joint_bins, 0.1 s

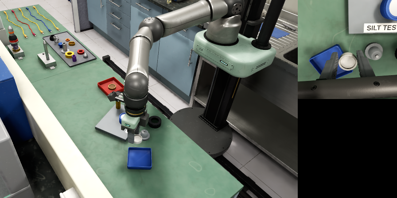R joints 19 101 94 70 -102 90 -70, 662 168 62, 0 0 -100, -86 -50 0, 34. Torso joints 506. Camera 1043 664 768, -50 -57 -65, -79 61 7

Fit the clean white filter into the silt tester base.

135 128 129 134 128 130 113 74 129
